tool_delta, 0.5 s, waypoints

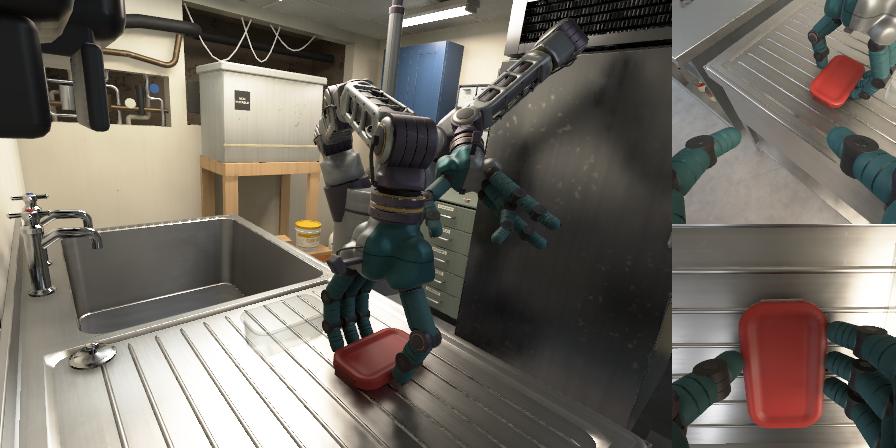R 94 370 541, -3 100 -2, -63 -1 78, 92, tips 0 -61 232, 37 59 234, 0 59 234, -37 60 234. L 299 207 755, -16 64 -75, -98 1 22, 99, tips 0 65 231, 37 -161 210, 0 -63 234, -37 -161 210. Camera 407, 2 27 96, 100 -7 0

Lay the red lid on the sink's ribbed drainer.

R500502501501500499504t500498500i500503500m500503500r500503500 L502500499500500500501t500500500i500496497m500500500r500496497
